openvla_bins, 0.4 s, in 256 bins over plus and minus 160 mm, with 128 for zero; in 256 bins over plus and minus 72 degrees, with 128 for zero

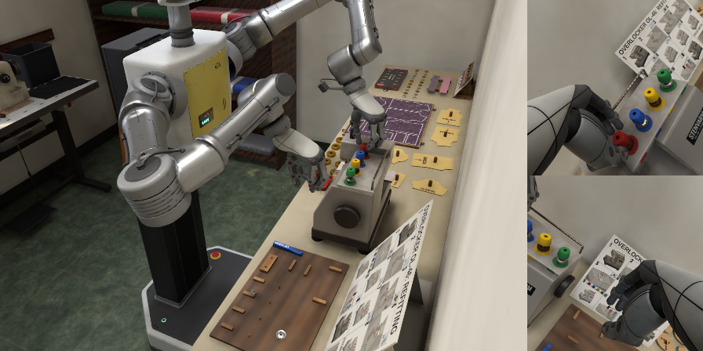R 102 18 1054, 4 83 55, 90 20 -38, 25, tips 15 30 135, 26 71 136, 7 71 135, -11 43 71. L 289 -93 1246, 5 82 56, -64 -41 65, 26, tips 15 -29 134, 25 -71 136, 7 -72 135, -11 -43 71. Base. Camera 894, -4 -83 -55

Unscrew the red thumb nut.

128 128 128 128 128 128 62 128 128 128 128 128 128 128 128 128 128 128 128 128 129 127 128 130 129 65 128 128 128 128 128 128 128 128 128 128 128 128 128 128 128
